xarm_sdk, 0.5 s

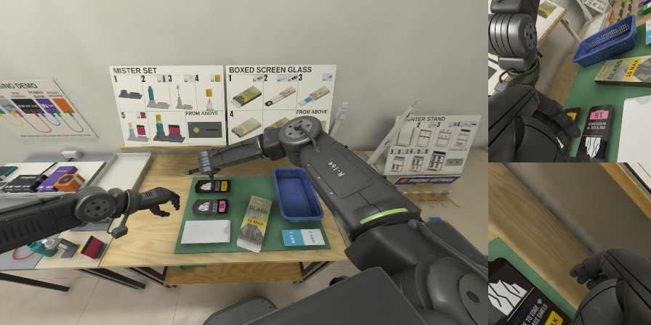R 613 -40 112, -1 0 -100, 97 -23 -1, 81, tips 13 -10 103, 18 89 104, 3 90 105, -11 90 102, -24 88 86. L 454 117 178, 2 -18 -98, -41 90 -17, 19, tips 13 -22 105, 18 -53 106, 3 -54 105, -11 -54 102, -23 -55 92. Base. Camera 132 -24 660, 67 -22 -71, -31 -95 0
right.set_servo_cartesian([612.5, -40.4, 111.6, -179.4, 0.3, 76.5])
right.set_gripper_position(850)
right.move_thumb(12.5, -10.4, 103.3)
right.move_index(17.8, 89.0, 104.3)
right.move_middle(3.3, 89.6, 105.3)
right.move_ring(-10.5, 89.9, 102.2)
right.move_little(-23.7, 87.9, 85.7)
left.set_servo_cartesian([453.8, 117.1, 177.5, -169.9, -3.2, -156.0])
left.set_gripper_position(199)
left.move_thumb(12.5, -22.1, 104.5)
left.move_index(17.5, -53.3, 105.6)
left.move_middle(3.3, -53.8, 105.2)
left.move_ring(-10.6, -53.6, 102.5)
left.move_little(-23.3, -55.4, 92.1)
base.move(0.0, 0.0, 0.0)

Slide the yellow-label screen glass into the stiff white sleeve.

right.set_servo_cartesian([638.5, 6.6, 64.2, -180.3, -0.1, 73.9])
right.move_thumb(12.5, -10.3, 103.3)
right.move_ring(-10.6, 89.9, 102.2)
left.set_servo_cartesian([443.6, 123.4, 90.1, -165.2, -0.4, -180.9])
left.set_gripper_position(132)
left.move_thumb(12.8, -26.2, 104.3)
left.move_index(17.5, -52.4, 105.4)
left.move_middle(3.3, -53.3, 105.2)
left.move_ring(-10.6, -53.5, 102.5)
left.move_little(-23.2, -55.2, 92.1)
base.move(0.2, 0.0, 0.0)
